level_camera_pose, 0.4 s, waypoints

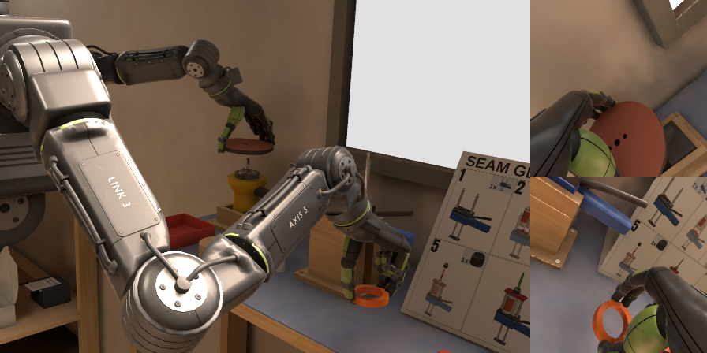R 173 382 864, 1 100 0, 87 0 49, 50, tips 15 12 124, 24 76 125, 6 78 126, -10 43 56, -22 42 51. L -31 263 1359, 4 100 3, -80 5 -59, 96, tips 16 20 118, 21 -113 121, 4 -114 122, -13 -109 121, -28 -103 103. Base. Camera 465, 1 24 97, 100 -4 0
R543595466501600500587500549050t500500500i500500500m500500500r500500500l500500500 L492566590504600503420505441096t500500500i500500500m500500500r500500500l500500500 B500500500

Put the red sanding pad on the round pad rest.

R543595466501600500587500549036t500515499i499493499m500493499 L487568567504600503419504441096t498492502i500510503m500507502r500504501
